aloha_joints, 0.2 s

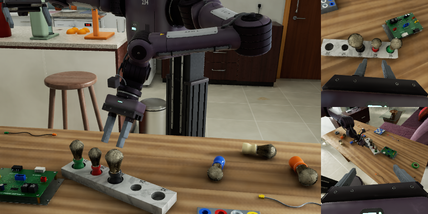R joints 96 58 -70 100 -68 39 -117, 505 -108 367, 6 78 -62, 100 -6 2, 110. L joints 65 77 -78 127 -66 -42 -31, 463 317 90, 52 17 -84, 30 -95 0, 43. Torso joints 726. Base. Camera 860 1016 504, -58 -72 -37, -78 63 1
[1.137, 1.337, -1.366, 2.212, -1.161, -0.729, -0.548, 0.39, 1.673, 1.012, -1.221, 1.747, -1.189, 0.672, -2.035, 1.00, 0.726, 0.000, 0.000, 0.000]

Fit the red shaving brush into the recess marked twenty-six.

[1.119, 1.315, -1.375, 2.154, -1.105, -0.734, -0.605, 0.39, 1.673, 1.011, -1.222, 1.745, -1.189, 0.672, -2.036, 1.00, 0.726, 0.000, 0.000, 0.000]
